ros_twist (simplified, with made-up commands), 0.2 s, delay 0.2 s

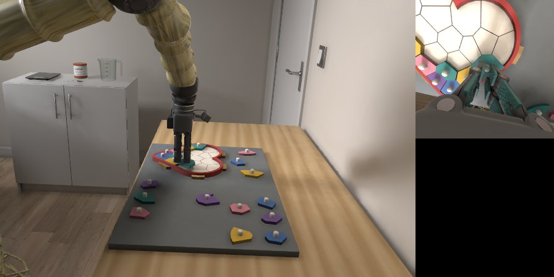R 700 -248 865, 0 1 -100, -54 -84 -1, 12. Base. Camera 163 -1203 1310, 52 79 -33, 84 -54 4

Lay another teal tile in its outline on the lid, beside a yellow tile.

twist: {linear: {x: 0.001, y: 0.003, z: -0.014}, angular: {x: 0.00, y: 0.00, z: 0.00}}
gripper: {position: 0.000}
cmd_vel: {linear: {x: 0.000, y: 0.000}, angular: {z: 0.00}}
